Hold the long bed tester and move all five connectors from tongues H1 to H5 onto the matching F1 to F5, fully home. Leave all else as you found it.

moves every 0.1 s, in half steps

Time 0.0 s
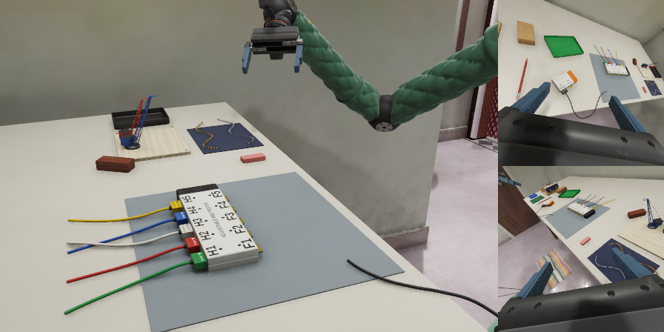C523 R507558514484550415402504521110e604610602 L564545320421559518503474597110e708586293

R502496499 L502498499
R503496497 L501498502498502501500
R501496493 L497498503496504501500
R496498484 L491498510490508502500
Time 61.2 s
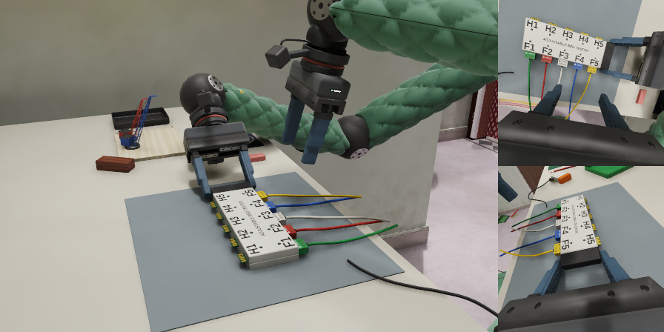C523 R487592426526558423405500469070e565607541 L514571418476597500469492595069e622527334

hold
Re490482513
Re481462533
Re477450544
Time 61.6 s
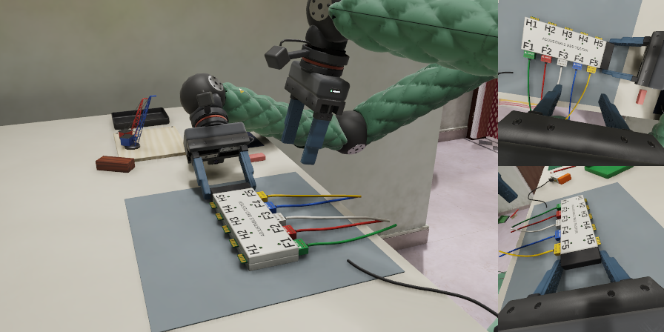C523 R487592425525558423405500469070e563603545 L513571418476597500469492595069e622527334

Re477448539 L503496501
Re477448535
R501496504e478446532
Re480450525 L504496499
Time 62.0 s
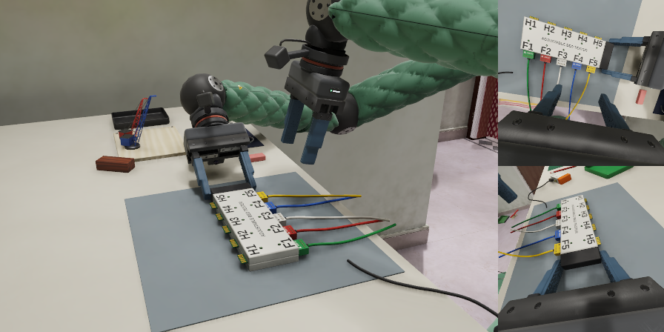C523 R487592425525558423405500469070e559592555 L513571418476597500469492595069e622527335

hold
hold
hold
R498496501 L507494497500500504500
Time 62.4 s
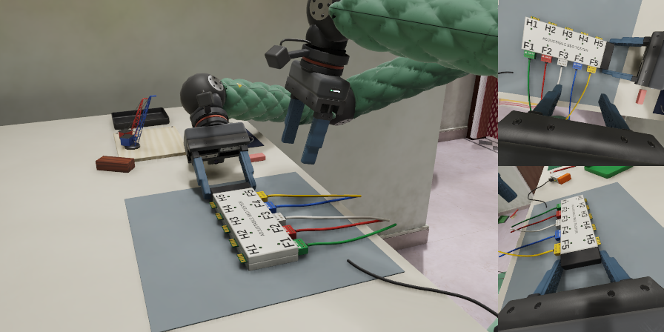C523 R487592426525558423405500469070e558588558 L514571418476597500469492595069e622527334

R492496501 L515490494499500509500
R480498499 L526484490500500515500
R473498496 L533482487502500521500
R464498495 L539478480501500525500
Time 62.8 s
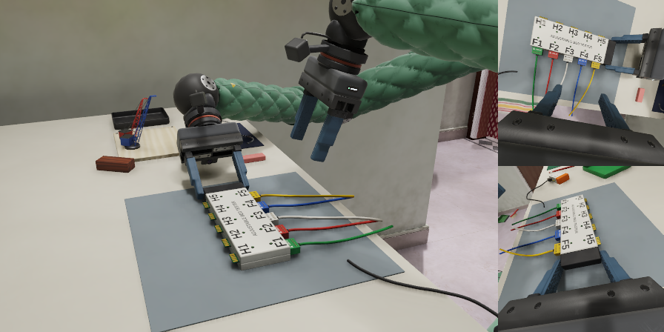C523 R483592426526558423405500468070e556587555 L518568416466594500470489595069e627527328

R459500495497500499500 L542478481501500525500
R460500497 L541476484501500525500
R467500498 L537480485501500523500
R476500499 L530482488499500520500
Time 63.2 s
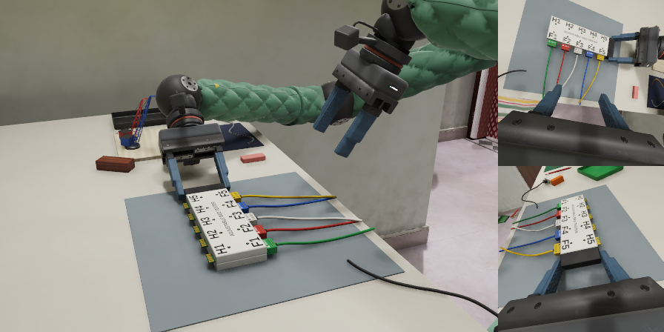C523 R475592425526557423405500468070e554586549 L526564412449586501473483595069e636528317

R484502498 L519488493501500513500
L509492496500500506500
hold
hold
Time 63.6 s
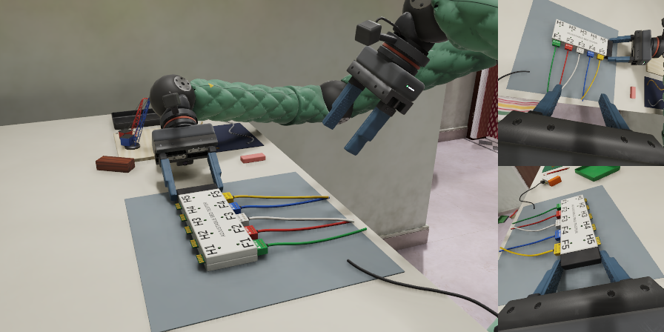C523 R472592425526557422405500468070e553585548 L528563411444583501474482595069e639529315

hold
R502502499500502500514
hold
L504498499
R504498499
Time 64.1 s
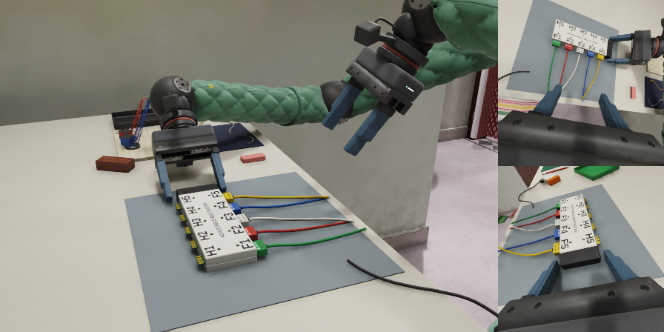C523 R472593425526558423405500468083e553585548 L528563411444583501474482595069e639529314

R503488503
R498472512
R493444526
R490418540
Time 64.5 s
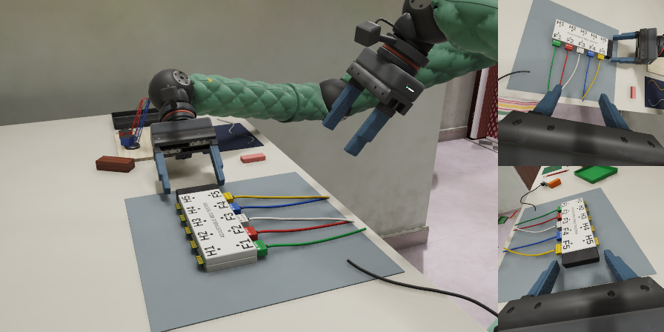C523 R471588428526557422405500469084e553583549 L528563411444583501474482595069e639529314

R488400550500500500516
R486400551 L503496501
R487412544
R491434532
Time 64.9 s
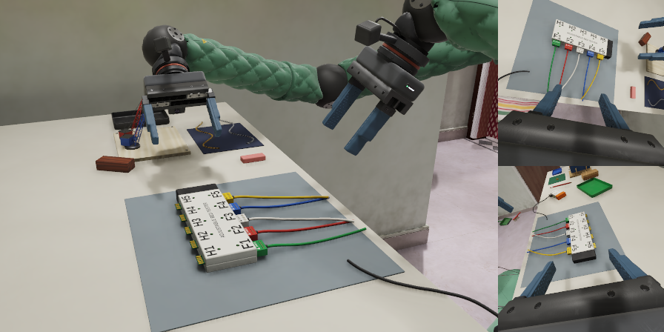C523 R468569438526557422405500469100e550574554 L528563412444583501474482595069e639529314

R495458519
R499480509
L504496499
hold
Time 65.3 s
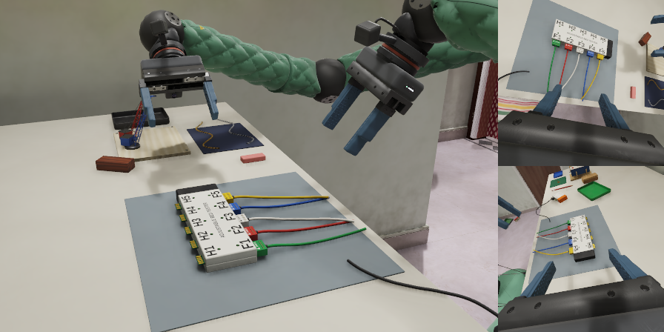C523 R467564441526557422405500469100e550572555 L528563411444583501474482595069e639529314

hold
hold
hold
L502498499
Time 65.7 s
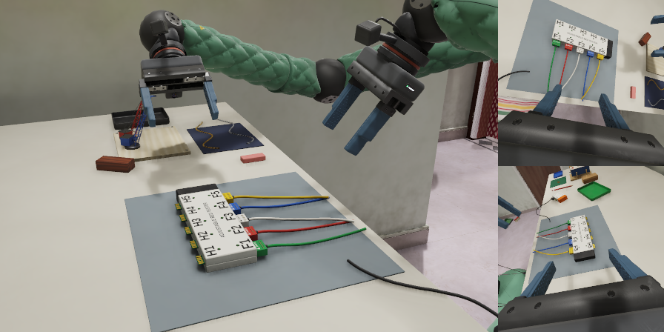C523 R467564441526557422405500469100e550572555 L528563411444583501474482595069e639529314

hold
hold
hold
hold
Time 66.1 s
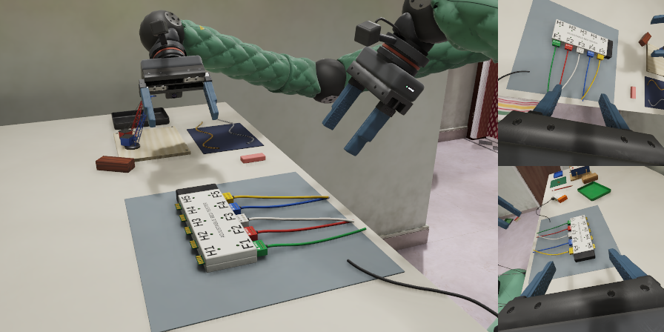C523 R467564441526557422405500469100e550572555 L528563411444583501474482595069e639529314

done
